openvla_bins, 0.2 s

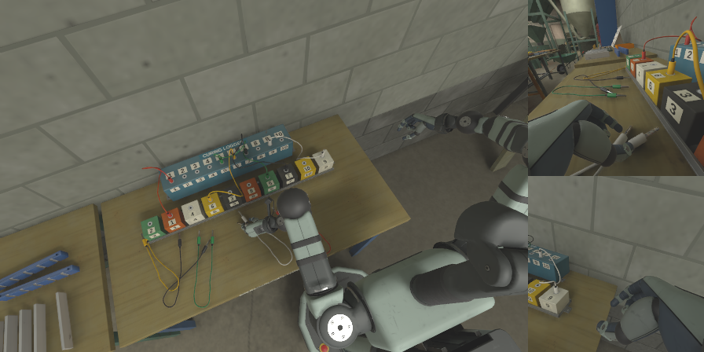R 497 -154 993, -51 52 69, -24 -85 47, 15, tips 13 20 104, 12 59 106, 6 36 62, -8 34 55. L -68 187 1125, -36 -11 93, 79 -57 24, 10, tips 13 -23 104, 13 -56 105, 5 -36 62, -8 -34 56. Base. Camera 1915, -6 -46 -89

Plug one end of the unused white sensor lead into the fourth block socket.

128 128 128 128 128 128 48 128 128 128 128 128 128 128 128 128 128 128 128 120 125 143 127 123 120 33 128 129 128 128 127 129 128 128 128 128 128 128 128 128 128
